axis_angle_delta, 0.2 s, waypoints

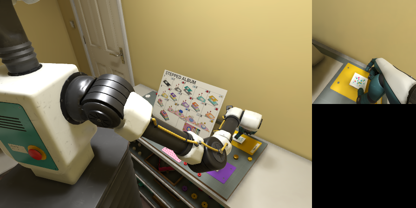R 488 -568 863, 14 24 -96, 86 -51 -1, 35, tips 15 12 111, 15 81 112, 7 44 74, -10 40 66, -22 39 60. Base. Camera -303 -409 1558, 79 27 -56, 28 -96 -8

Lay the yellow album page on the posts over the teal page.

position: 0.2 -0.2 0.0; rotation: -0.93 -0.14 -0.34 0.4; gripper: 3.5; thumb: 0.1 0.1 0.0; index: 0.0 0.0 0.0; middle: 0.0 0.0 -0.1; ring: 0.0 0.0 0.0; little: 0.0 0.0 0.0
base: 0.0 0.0 0.0
